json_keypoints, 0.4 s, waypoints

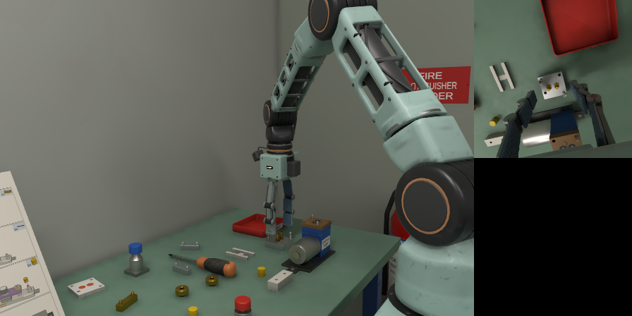R 470 -289 62, 0 0 -100, 1 -100 0, 72. Base. Camera -69 605 402, 59 -79 -16, -80 -60 -2
{"arm": {"points": [469.5, -289.1, 181.8, 469.3, -243.2, 61.7, 470.6, -335.2, 61.8]}, "base": [0.0, 0.0, 0.000]}

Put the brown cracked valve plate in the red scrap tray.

{"arm": {"points": [411.5, -290.1, 250.3, 411.1, -243.9, 130.3, 412.4, -336.0, 130.2]}, "base": [0.0, -0.1, 0.000]}
